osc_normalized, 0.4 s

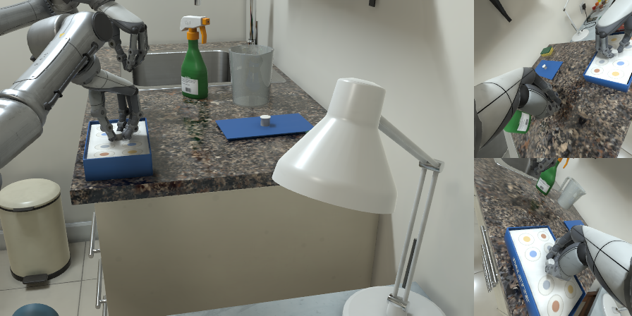R 559 -47 56, 3 -1 -100, 70 71 2, 9, tips 16 38 134, 25 64 135, 7 63 136, -11 58 131. L 557 203 136, 0 0 -100, -93 37 0, 0, tips 18 -46 133, 26 -56 136, 6 -53 135, -11 -55 132. Base. Camera 742 -1054 432, 6 91 -40, 100 -6 0

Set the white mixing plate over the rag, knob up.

[0.004, -0.001, -0.082, 0.000, 0.000, 0.000, 1.00, 0.000, 0.000, 0.000, 0.000, 0.000, 0.000, 0.000, 0.000, 0.000, 0.000, 0.000, 0.000, 0.000, 0.000, 0.000, 0.000, 0.000, 0.000, 1.00, 0.000, 0.000, 0.000, 0.000, 0.000, 0.000, 0.000, 0.000, 0.000, 0.000, 0.000, 0.000, 0.000, 0.000, 0.000]
